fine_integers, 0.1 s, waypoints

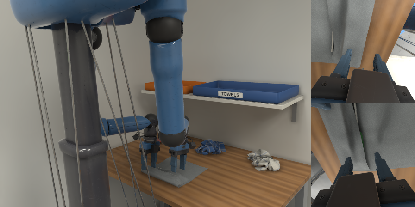R 359 -4 48, -16 0 -99, 99 0 -16, 54. L 285 120 49, -14 0 -99, -99 0 14, 54. Camera -565 -805 623, 69 69 -20, 70 -71 -5
35949,-418,4779,-21386,-21386,1663,5403,28540,11984,4935,21454,-21446,-1540,5355

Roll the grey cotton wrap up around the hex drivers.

36457,-421,5026,-20817,-20802,2837,5102,30803,12005,5282,20832,-20821,-2703,5088
